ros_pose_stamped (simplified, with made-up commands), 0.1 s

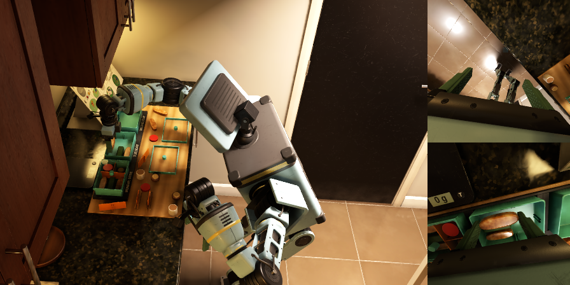R 619 -304 73, 0 1 -100, -22 -98 -1, 79. L 343 318 208, 0 0 -100, 35 -94 0, 110. Base. Camera 518 1207 1446, -17 -72 -67, -98 18 6
right_pose: {position: {x: 0.6190, y: -0.3039, z: 0.0727}, orientation: {x: -0.994, y: 0.109, z: -0.001, w: 0.003}}
right_gripper: {position: 0.0792}
left_pose: {position: {x: 0.3428, y: 0.3180, z: 0.2078}, orientation: {x: 0.985, y: 0.175, z: 0.002, w: 0.001}}
left_gripper: {position: 0.1100}
base: {forward: 0.0000, left: 0.0000, turn_left: 0.000}

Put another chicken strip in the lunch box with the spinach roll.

right_pose: {position: {x: 0.6186, y: -0.3037, z: 0.0479}, orientation: {x: -0.993, y: 0.115, z: 0.000, w: 0.003}}
right_gripper: {position: 0.0777}
left_pose: {position: {x: 0.3428, y: 0.3179, z: 0.2078}, orientation: {x: 0.985, y: 0.175, z: 0.002, w: 0.000}}
base: {forward: -0.0001, left: -0.0001, turn_left: 0.000}
